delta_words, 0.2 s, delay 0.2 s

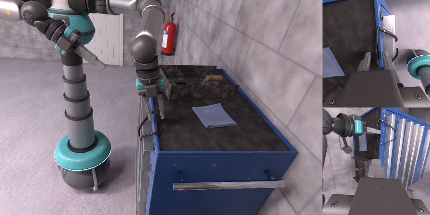R -166 267 623, 81 58 -5, -58 81 -1, 0. L 28 391 549, 24 97 3, -96 25 -10, 28. Camera 433, 6 54 84, 99 -11 0

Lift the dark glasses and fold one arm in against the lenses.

R right 14 down 7 away 1 tipright 5 L right 2 down 10 away 1 tipaway 0
